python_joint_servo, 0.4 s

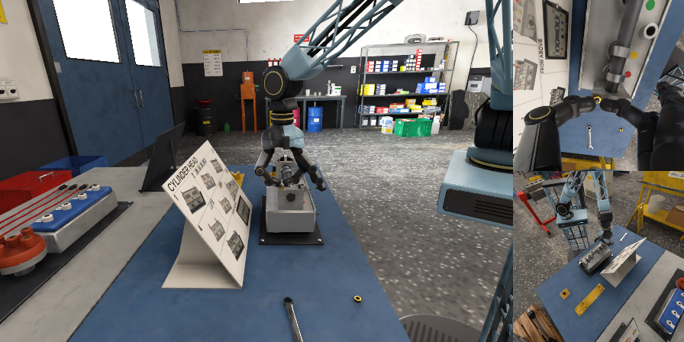R joints -81 39 -59 112 43 53 137, 536 358 176, 0 0 -100, -73 -69 0, 5, tips 0 -17 158, 30 105 171, 0 12 160, -30 106 171. Torso joints 548. Base. Camera 149 944 465, 60 -73 -33, -78 -62 -3
arm.servo_j([-1.419, 0.682, -1.030, 1.960, 0.742, 0.933, 2.395])
arm.gripper.move(0.005)
arm.move_thumb(0.000, -0.017, 0.158)
arm.move_index(0.030, 0.105, 0.171)
arm.move_middle(0.000, 0.012, 0.160)
arm.move_ring(-0.030, 0.106, 0.171)
torso.move(0.548)
base.move(0.000, 0.000, 0.000)

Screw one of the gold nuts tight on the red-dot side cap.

arm.servo_j([-1.300, 0.590, -0.844, 1.954, 0.584, 0.859, 1.712])
arm.gripper.move(0.015)
arm.move_thumb(0.000, -0.020, 0.158)
arm.move_index(0.030, 0.122, 0.159)
arm.move_middle(0.000, 0.017, 0.160)
arm.move_ring(-0.030, 0.121, 0.160)
